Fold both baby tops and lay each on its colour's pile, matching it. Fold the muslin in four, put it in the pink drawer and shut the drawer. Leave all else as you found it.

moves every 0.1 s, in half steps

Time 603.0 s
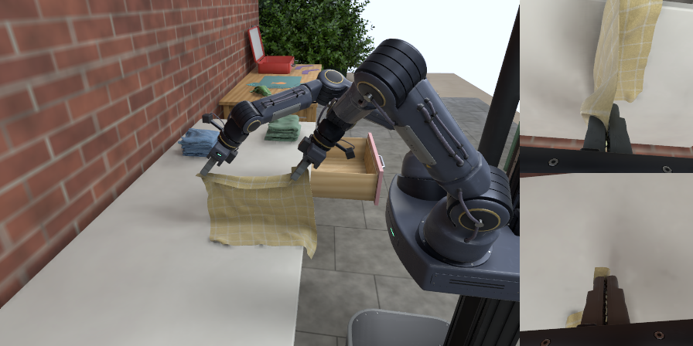C527 R453618480439579510516500599002e553563518 L521618469446584508484500401002e555530396

R500498488 L500498488 B500493500
R500498490 L500500490 B500494500
R501498494 L501498494
R501498496 L501498496 B500498500
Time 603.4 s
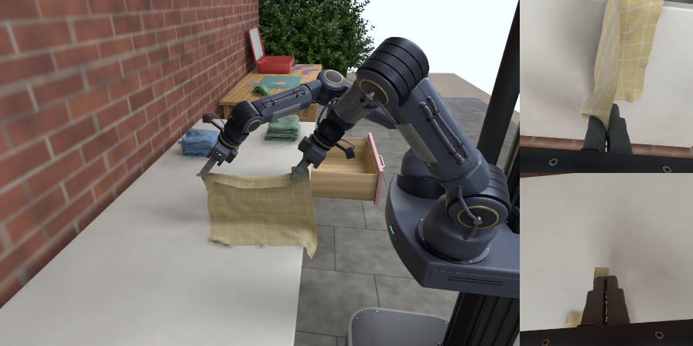C527 R453618481439578510516500599002e553564519 L521618470446584508484500401002e556529397

hold
hold
hold
hold
R504506507 L504506507
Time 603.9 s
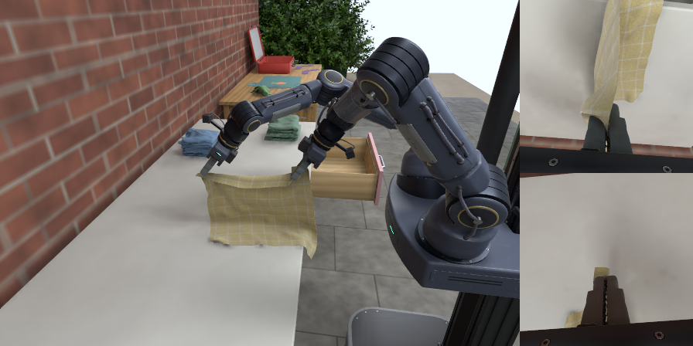C527 R453618481439578510516500599002e553564519 L521618470446584509484500401002e556529397

R507514515 L505514515
R507522527 L505522525
R508526531 L508528531
R509530535 L509532533
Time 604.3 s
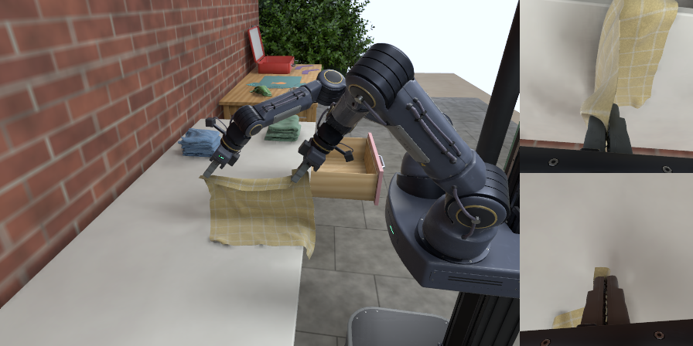C527 R454623486439579510516500599002e554564523 L522623475446584508484500401002e553532403

R511530533 L509530533
R509532535 L509530533
R509530533 L508530531
R509530533 L507532533
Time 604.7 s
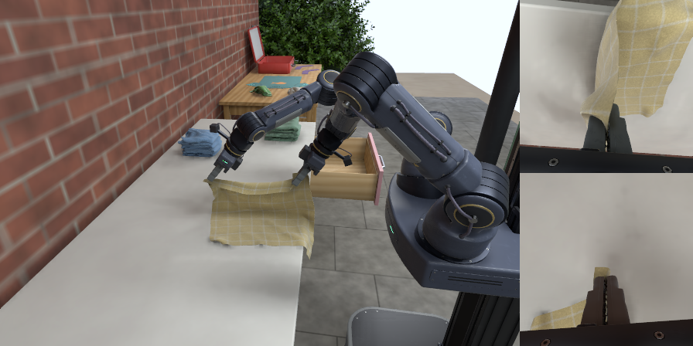C527 R455631494439578510516500599002e555566529 L523630483446584508484499401002e549537412

R509528533500500498500 L507532533
R509530533e503522526 L509530533
R509532535499500496500 L509530533
R509532533499500496500 L509532535502500498500
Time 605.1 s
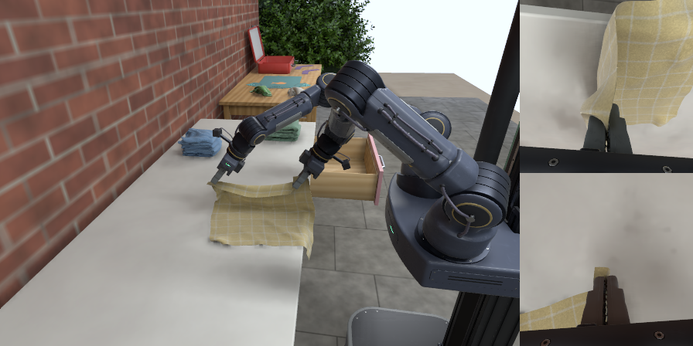C527 R457637501441580510516500599002e556569534 L524637490447584508484500401002e547542421

R509532533499500496500 L509532533
R509532533499500496500 L506530531499500496500e488534533
R509530533499500494500 L507530533e488536531
R507530533 L509532533500500498500
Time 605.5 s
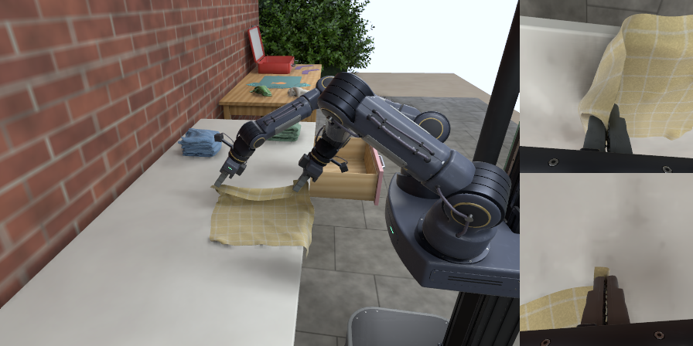C527 R458644509444582509516500599002e557573538 L526644497449585508484500401002e545549429

R506530531499500496500 L509530533502500498500
R509530533499500494500 L509530533501500496500
R509530535499500494500 L507530533
R507528535501500496500 L507528533500502498500
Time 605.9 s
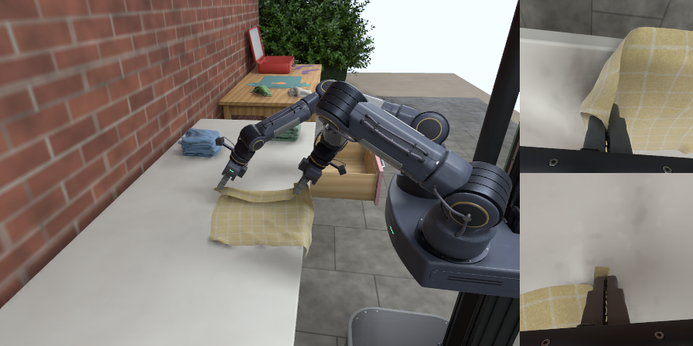C527 R459651516447584509516500599002e558576541 L527651505451587508484500401002e545555436

R507526535501500494500 L509528535499502496500
R508524531499500494500 L509524533499500496500
R507522527499500496500 L507520527
R506514519499500496500 L504514520500500498500
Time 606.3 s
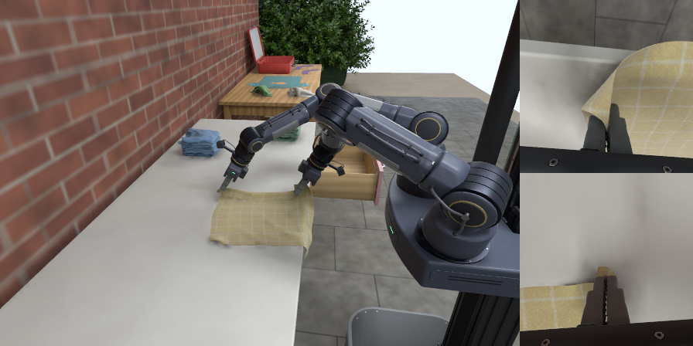C527 R460657523450586508516500599002e559580544 L528657512453588507484500401002e545561443

R505508513 L505510513
L503504505
R502500500 L502500500502500500500
hold
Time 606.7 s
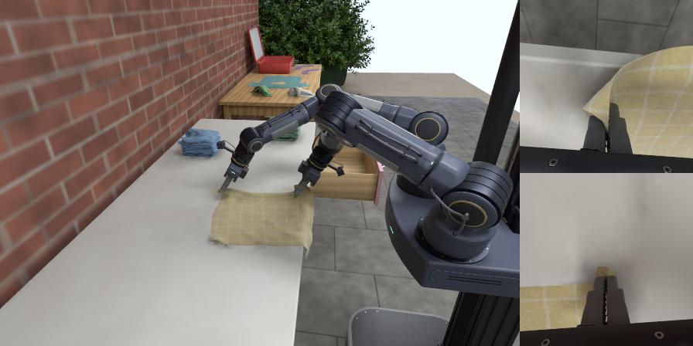C527 R461658524451587508516500599002e559581545 L528658513453588508484500401002e546562444

hold
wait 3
R502498498500500500528 L502498498500500500528
hold
hold
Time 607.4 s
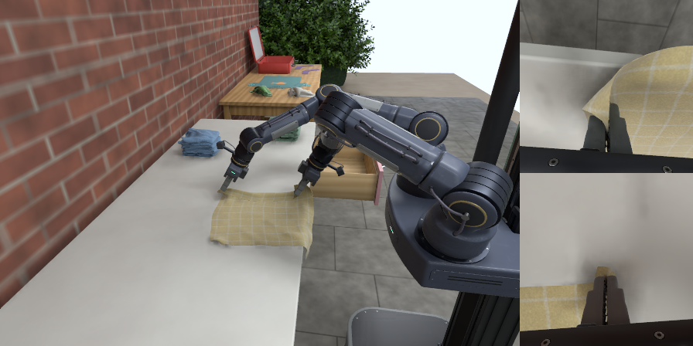C527 R460658524451587508516500599002e559581545 L528658513454588508484500401002e545562444

hold
hold
hold
hold
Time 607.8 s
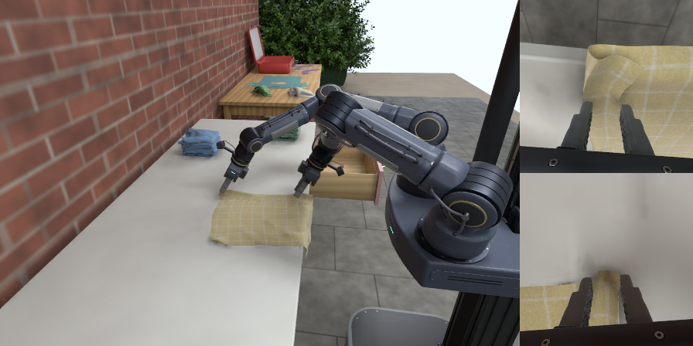C527 R460658524451587508516500599030e559581545 L528658513454588508484500401030e545562444

hold
hold
hold
hold
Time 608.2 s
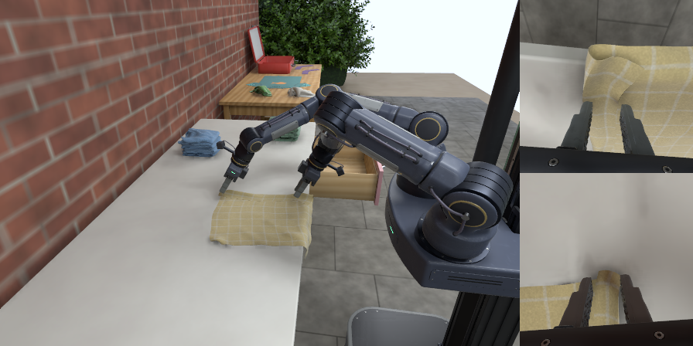C527 R460658524451587508516500599030e559581545 L528658513454588508484500401030e545562444

hold
hold
hold
R508488498500500500518 L508490498500500500518
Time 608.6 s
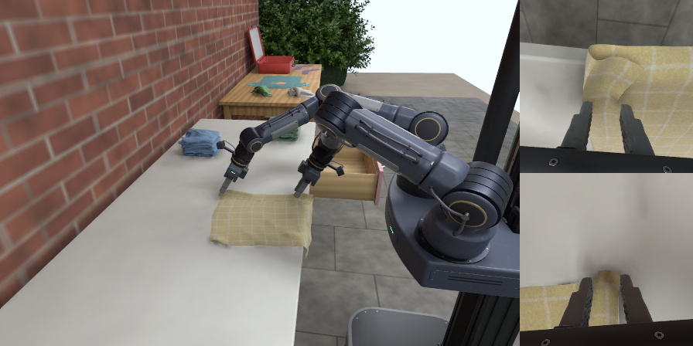C527 R461658524451587508516500599030e559581545 L528658513454588508484500401030e545562444

R516476497e510486510 L516478497
R524464495e515478515 L524464495
R527458493e517472515 L525456493
R525452493502500498500 L523452491499500496500
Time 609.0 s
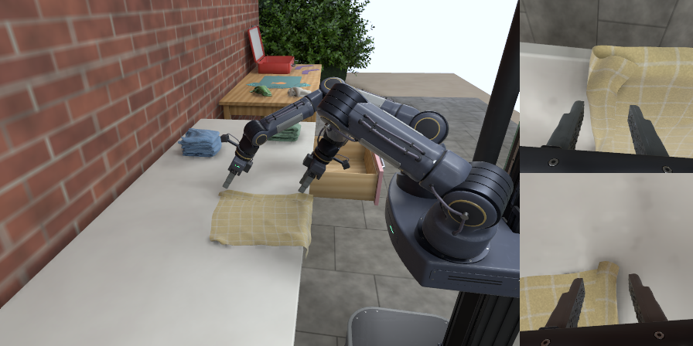C527 R465651524451587508516500599048e563576548 L532651513454588508484500401048e547558443

R520452490500500492500 L515454491498498492500e496484478
R512456479499498486500 L507458484497498486500
R506460468496498482500 L501462475496498482500
R502466457496496482500 L498466468498496478500
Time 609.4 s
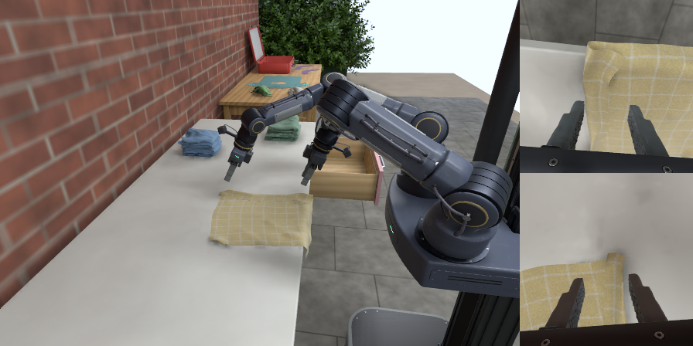C527 R467642520458591507515500599048e562571545 L534642510462592506485500401048e546554437

R503472453498496482500 L495474464498496478500
R502482447498496480500 L495484462496496478500
R499492445498496480500 L496492460496496478500
R499498445498496482500 L494498458498494478500
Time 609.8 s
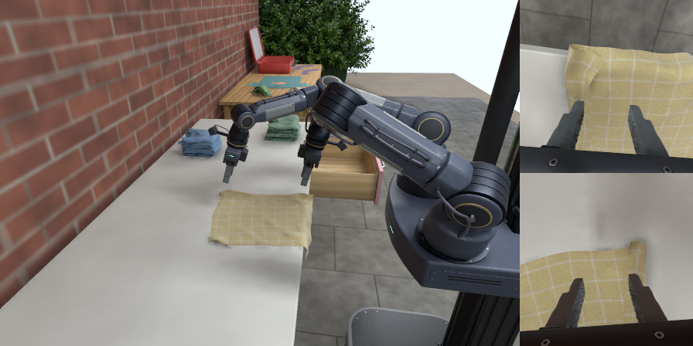C527 R467639508473596504512500599048e557572536 L533639501479598502488500401048e542553428

R497500445499494484500 L494500458498494478500
R498502451499496486500 L495502464498496480500
R498504458498496488500 L496504468499496484500
R500502469498498492500 L497504476498496488500
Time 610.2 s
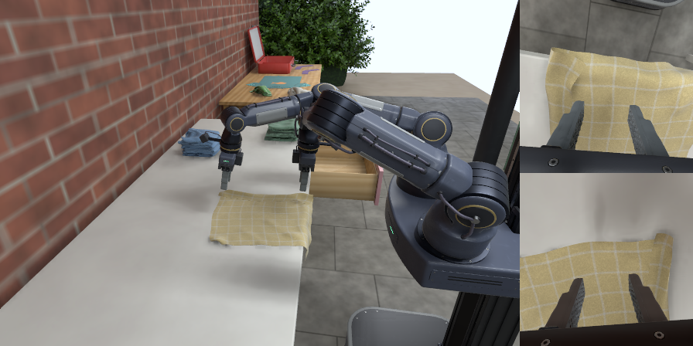C527 R466639499483598502508500600048e551575524 L531639494492600501492500400048e538555420

R502502477499498494500 L499502484498498492500
R502500489
hold
hold
hold
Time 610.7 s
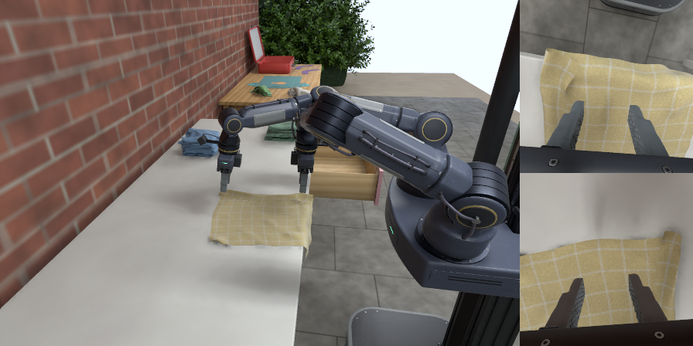C527 R466640497485599501508500600048e550576521 L531640493495600500492500400048e537556418

hold
hold
hold
R502498502 L502500500
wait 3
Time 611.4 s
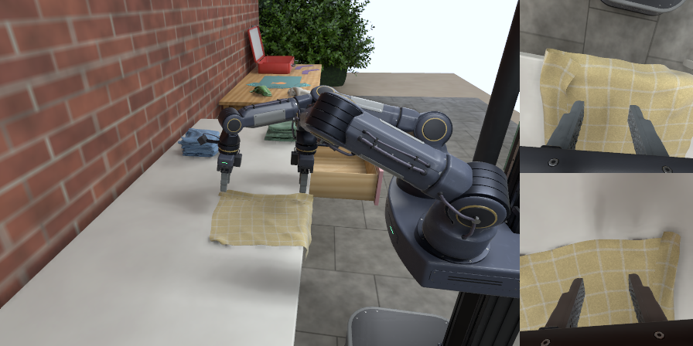C527 R466640497485599501508500600048e550576521 L531640493495600500492500400048e537556418

R502508498 L500508498
R501520496e493520495 L499520496500500498500
R501532494e493528495 L499532496e488526500
R501540494500498500500 L499538496500498498500
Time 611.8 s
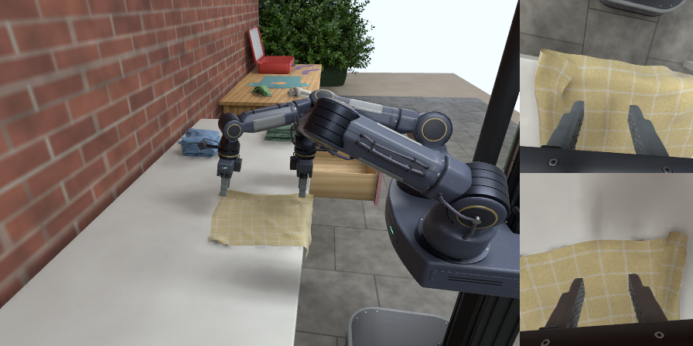C527 R466645496485599501508500600048e549579521 L531645492496600500492500400048e536559419

R503542493 L501542494499498496500
R503542493 L499542494
R501542494500500498500 L499544494502500498500
R501540494 L499542494502498498500
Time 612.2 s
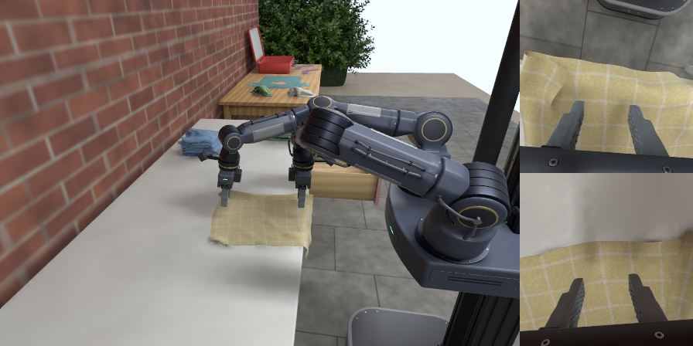C527 R466654495486599501507500600048e548584520 L530654491498600500493500400048e534564419

R502536491500498500500 L499538496
R503532493 L499532496500500498500
R502524498 L500522498500500498500
R502516498 L500516498
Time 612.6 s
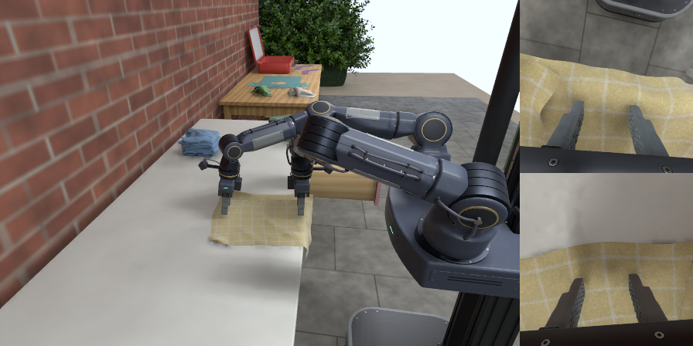C527 R466661494486599501506500600048e548588519 L530661491500600500494500400048e533568420

R502508498 L500508498
L502502498
hold
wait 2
R504504499502500498500 L502506500
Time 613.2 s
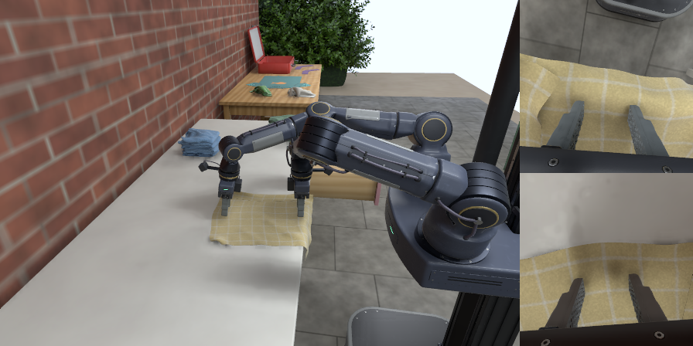C527 R466662494485599501506500600048e547589518 L530662491500600500494500400048e533569420

R504512499 L502512500
R502516498 L502516500
R502514500 L502516500
R502514500 L502514500
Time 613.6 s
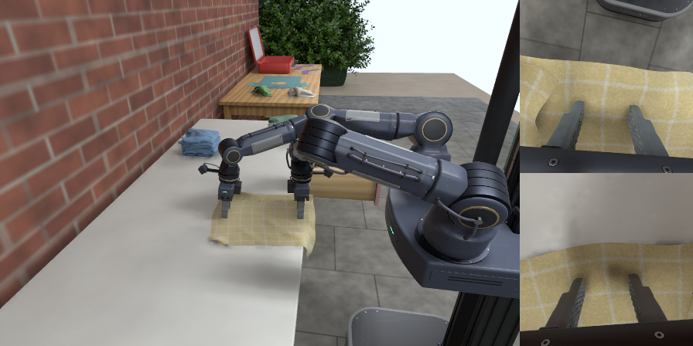C527 R466664494486599501506500600048e547590517 L530664491499600500494500400048e532570421

R502512500 L502512498500500498500
L502510498
R504510499 L502506498
R504508499
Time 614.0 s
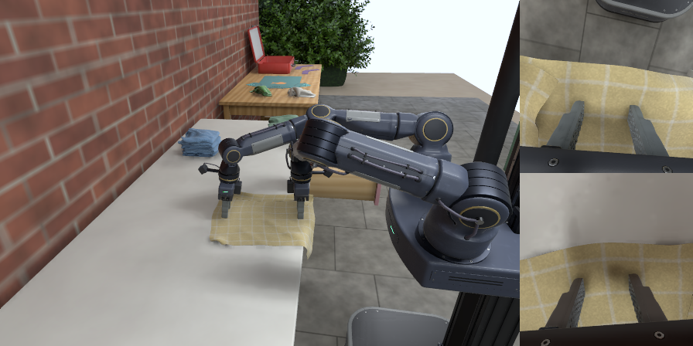C527 R466664494486599501506500600048e547591517 L530664491500600500494500400048e532570421

hold
R504506499
L502504498
hold
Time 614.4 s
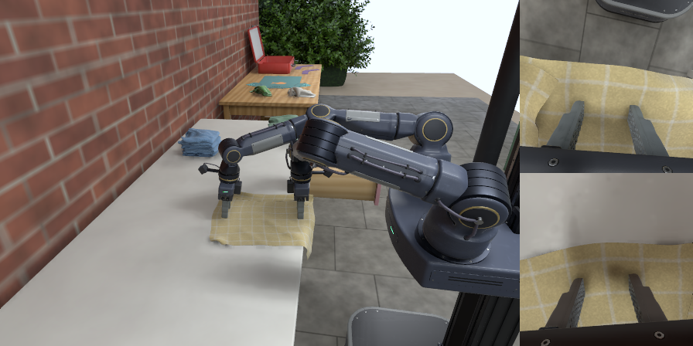C527 R466664494486599501506500600048e547590517 L530664491500600500494500400048e532570421

hold
hold
hold
R504506499500498500497 L502504498500500500497
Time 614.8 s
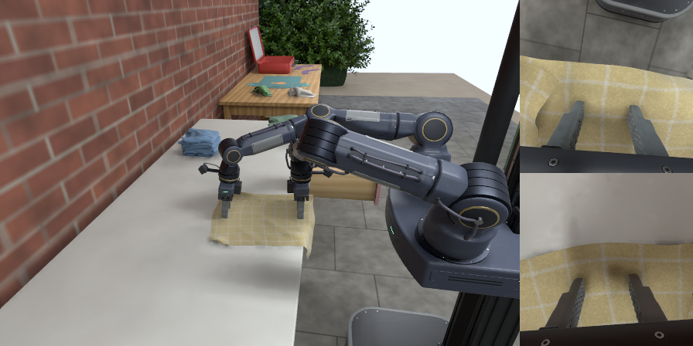C527 R466664494486599501506500600048e547590517 L530664491500600500494500400048e532570421

hold
hold
L502506498
R504508499500500500497 L502506500500500500497
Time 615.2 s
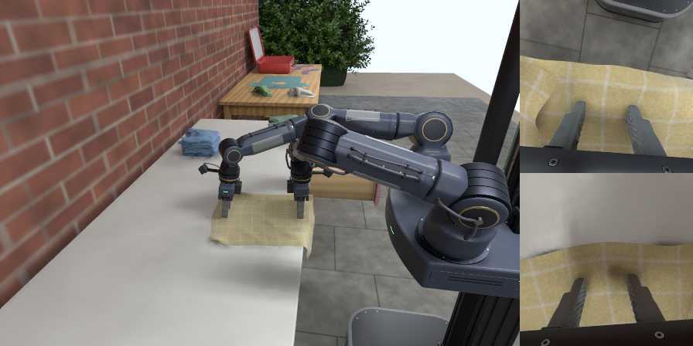C527 R466664494486599501505500600045e547590517 L530664491500600500494500400045e532570421

hold
R504506499502500498497 L502504498500500500497
hold
R502508500500500500497 L502506498500500500497
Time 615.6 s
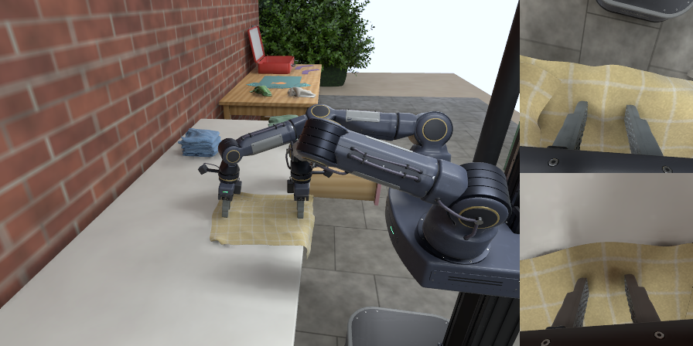C527 R466664494487599501506500600039e547591516 L530664491500600500494500400040e532570421

hold
R502506502500500500497 L502506500500500500497
hold
R504508499502500500497 L502504498500500500497
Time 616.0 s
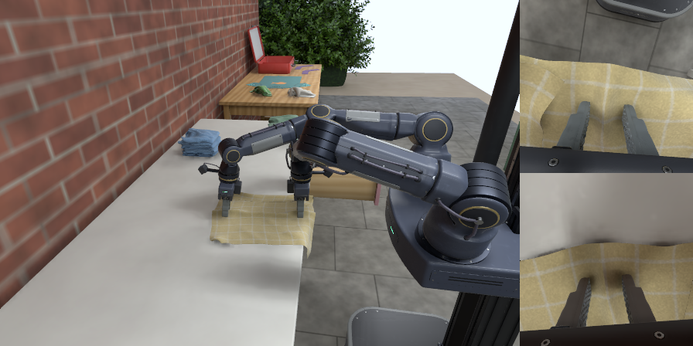C527 R466664494487599501506500600034e547591517 L530664491500600500494500400035e532570421

hold
R504506499500500500497 L504506497500500500497
hold
R504506501500500500497 L502506498500500500497
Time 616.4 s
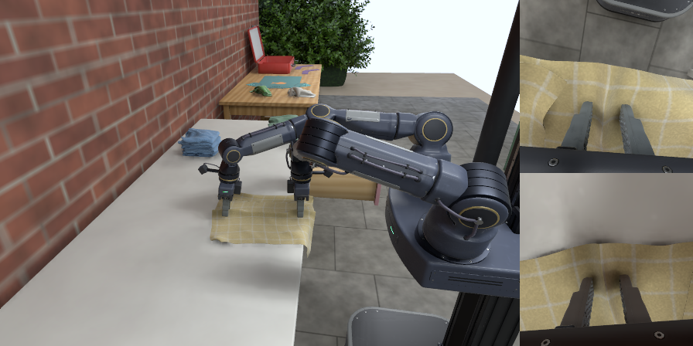C527 R466664494486599501506500600028e547590517 L530664491500600500494500400030e532570421

hold
R502508500502500500497 L502504500500500500497
hold
R504508499500500500497 L502506500500500500497
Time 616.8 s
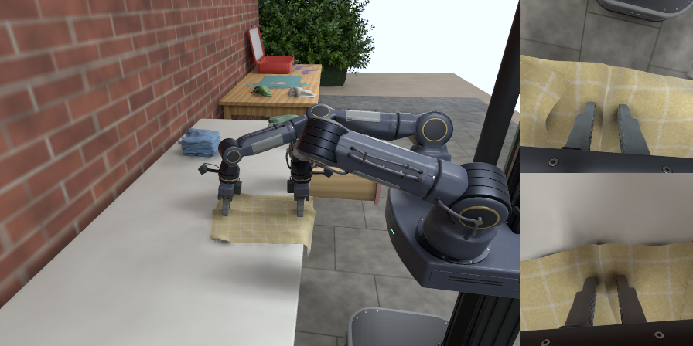C527 R466664494486599501506499600022e547590516 L530664491500600500494500400024e532570421

hold
R504506501500500500497 L504506497500500498497
hold
R504508501502500498497 L504504497500500500497
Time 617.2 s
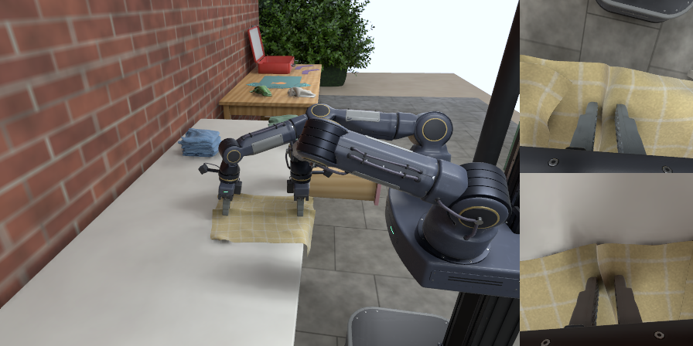C527 R466664494486599501506500600017e547590517 L530664491501600500494500400019e532570421

hold
R504506499500500500497 L502506498500500500497
hold
R502508502500500500497 L502506500500500500497
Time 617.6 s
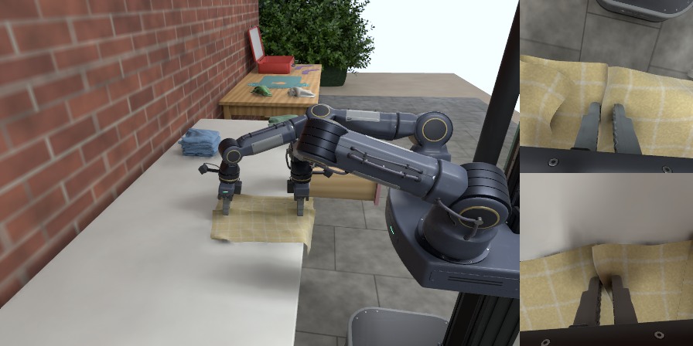C527 R466664494486599501506500600011e547590517 L530664491500600500494500400013e532570421

hold
R504508499502498500497 L502504498500500500497
hold
R504506499500500500500 L502506500500500500497
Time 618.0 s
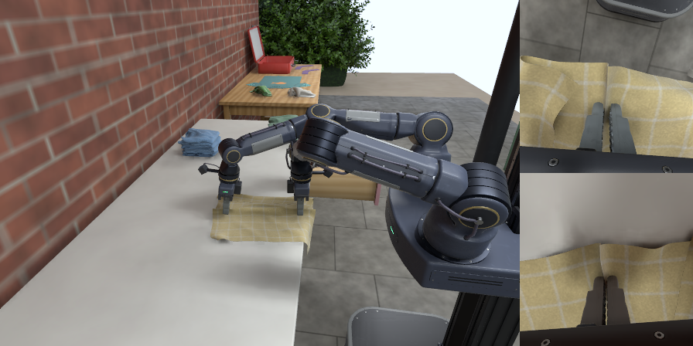C527 R466664494486599501506500600002e547590517 L530664491500600500494500400007e532570421

hold
L504506497
R504508499
hold
hold
hold
hold
hold
R504506499
hold
R504508499 L504504497
hold
L502506498
R504506499
hold
R504508499
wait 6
L504504497
hold
R504506499
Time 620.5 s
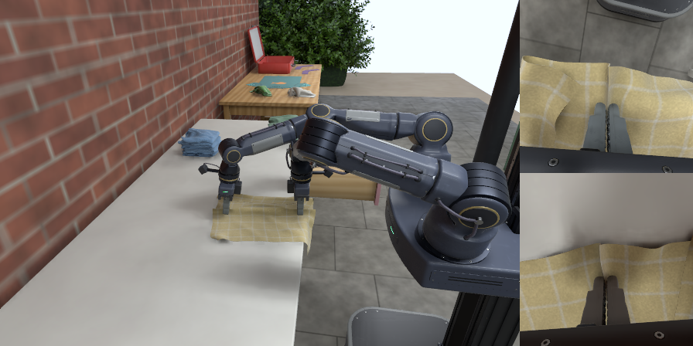C527 R466664494486599501506500600002e547590517 L530664491500600500494500400002e532570421

hold
hold
R504496499500500500497 L502494498500500498497
R504486501 L502482498
R502468502500498502500 L502466500
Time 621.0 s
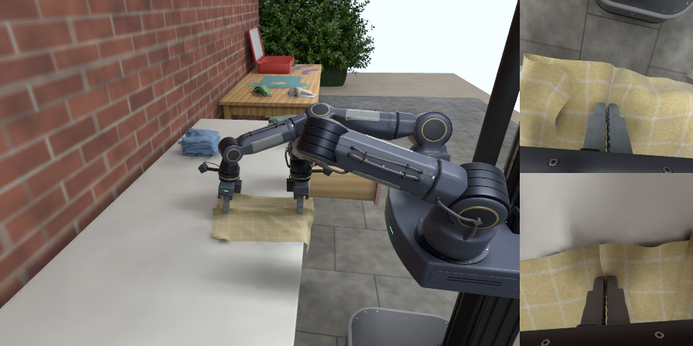C527 R466662494486599501506500600002e547589517 L529662490501600500494500400002e532569420

R502456502501498504504 L504456499500500500504
R502450502501500504500 L502452500
R500452502500502502500 L500452498
R500454502498504502500 L498452500500502500500
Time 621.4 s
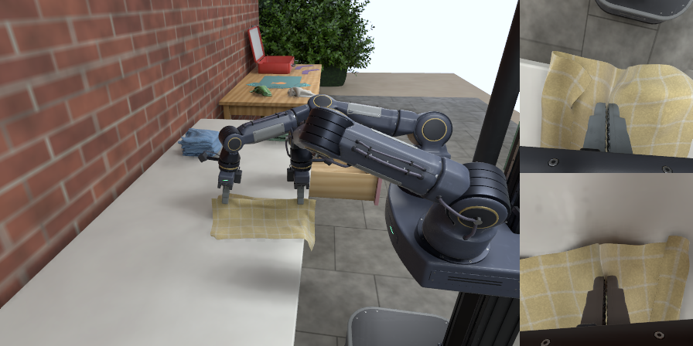C527 R465652494484599501506500600002e548583519 L529652490501600500494500400002e534563419

R501452506501504504500 L498454498498504500500
R502454508501504504500 L500454500500504500500
R502452508501504504500 L500454500500504500500
R500454508 L498454498500504500500
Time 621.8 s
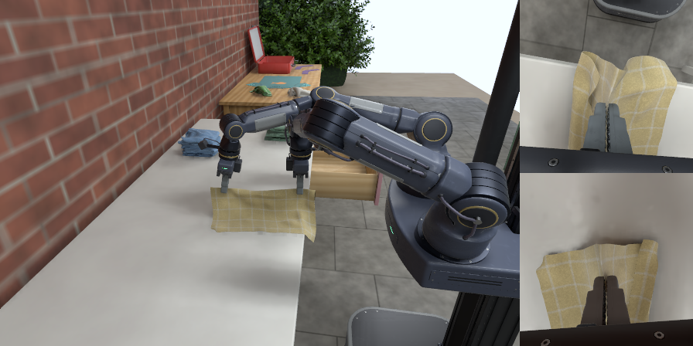C527 R465644496482598502509500600002e550577521 L529643491501600500492500400002e536559417

R500452510501504504500 L500454500500504500500e503488493
R502454510e508486509 L500454500500504500500
R504454511501504504500 L502456500500504500500
R504454511499504504500 L502454502500504500500
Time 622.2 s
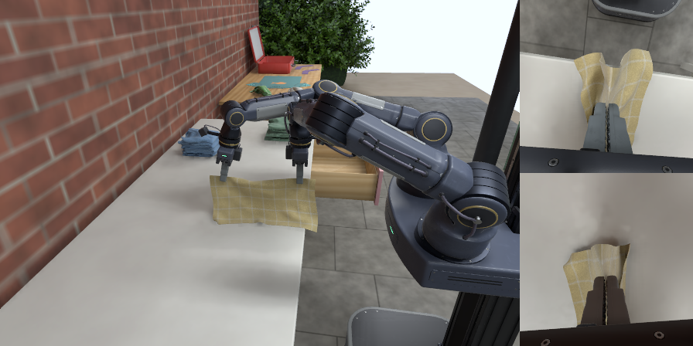C527 R465633499479598503512500599002e551572523 L529632491501600500488500401002e537555415

R504454511501504504500 L502454502500504500500
R502456512501504504500 L503456504500504500500
R504456511501504504500 L503456505500504500500
R504460511 L501460506
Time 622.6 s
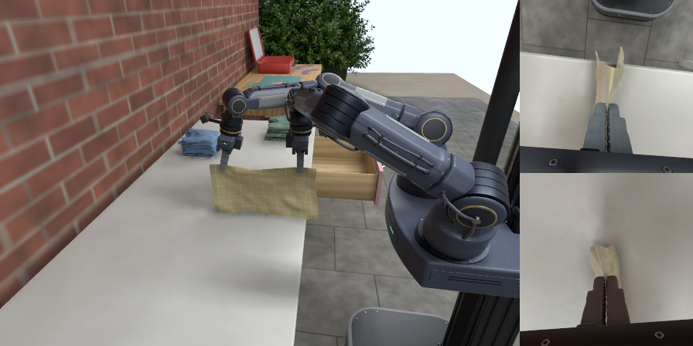C527 R466623501476597504515500599002e554567525 L529623492501600500485500401002e539551415

R504464511500504502500 L503464505500502500500
R504472507500502502500 L503474504500502500500
R505480505500502502500 L502482502
R502490502 L502490500
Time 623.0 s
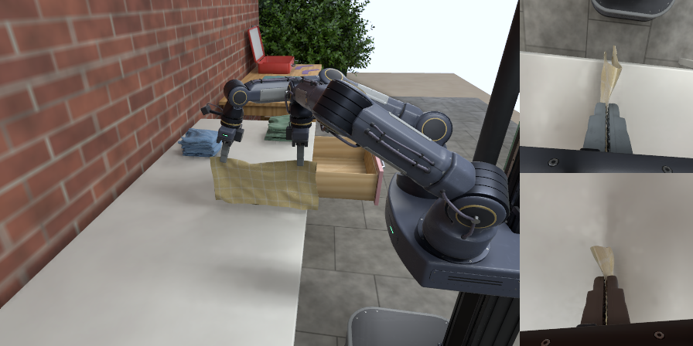C527 R466618503475597504516500599002e555564526 L529618493501600500484500401002e540549416

R502496500
hold
hold
hold
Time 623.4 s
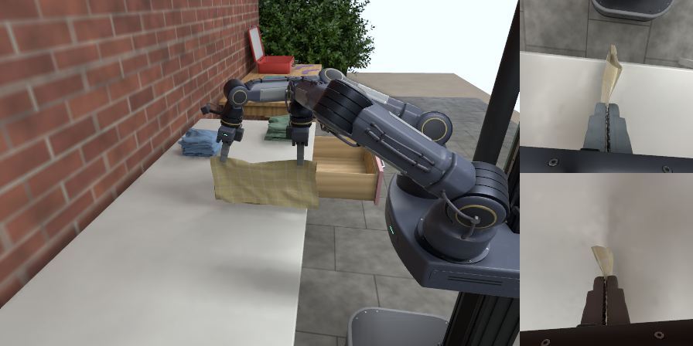C527 R466618503475597504516500599002e555564526 L529618493501600500484500401002e541549416

hold
hold
hold
hold
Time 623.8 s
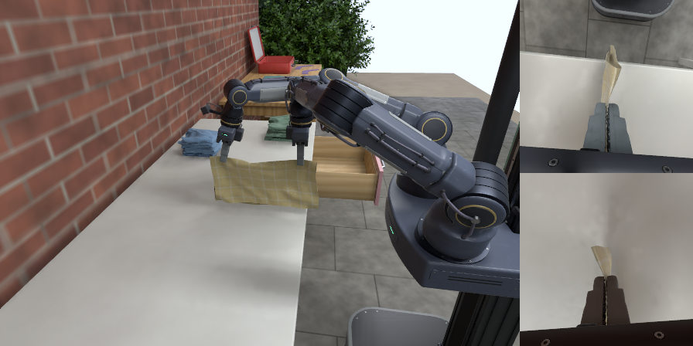C527 R466618503475597504516500599002e555564526 L529618493501600500484500401002e541549416

hold
hold
hold
R501508496502500502500 L501508496502502502500
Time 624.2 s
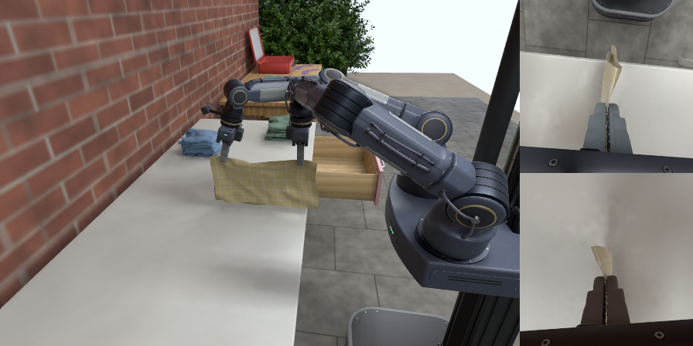C527 R466618503475597504516500599002e555564526 L529618493501600500484500401002e541549416

R500518492505500503500 L500520492
R501528485507500503500 L499530486504500501500
R500534482507500505500 L500536482508500498500
R500536478509500504500 L498538478510500498500
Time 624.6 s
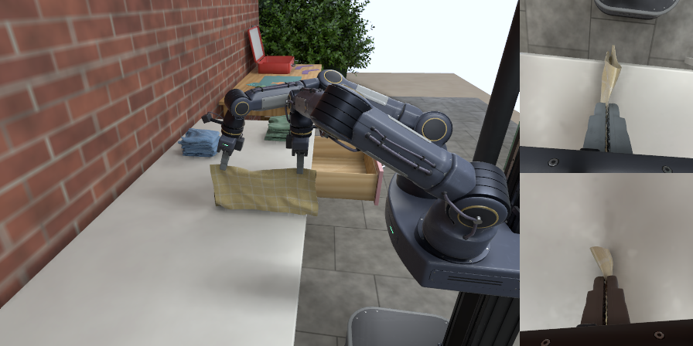C527 R465625500473596509516495599002e554565525 L528625490501600504484504401002e539551412

R498534478511500502500e486520482 L497536476510500498500e484518462
R497534474511500502500 L496534472510500500500e486518460
R496536472511500502500 L496534472510500500500
R498532470511500502500 L498532472510500498500
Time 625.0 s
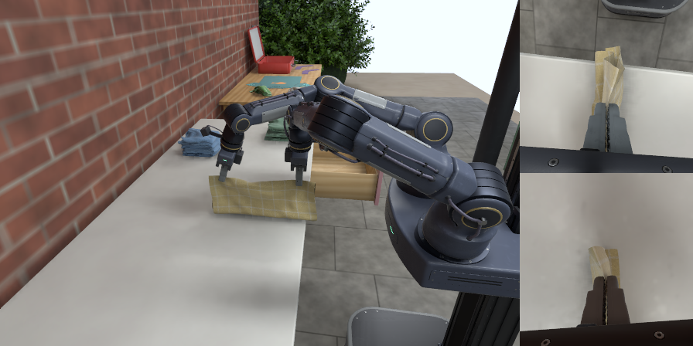C527 R464633495471594516516488598002e552568520 L527633484501599511484512402002e537554404

R498530470511500502500 L498532470510500498500
R496530470509498502500 L496530470510500498500
R496530472511498504500 L496530470510500498500
R496532470511500504500 L496532470510500498500
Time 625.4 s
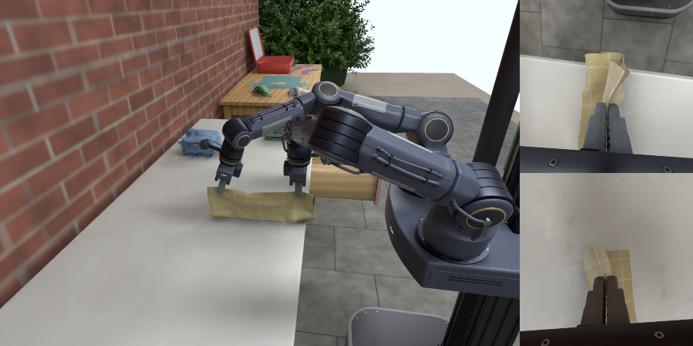C527 R463640489469592523516481597002e549571513 L526640478503598519484519403002e535556395

R496530470511500502500 L496530468510500498500
R498530468511498502500 L496530468510500498500
R498528468511498502500 L496528468510500500500
R498528468511500502500 L498528470510500500500
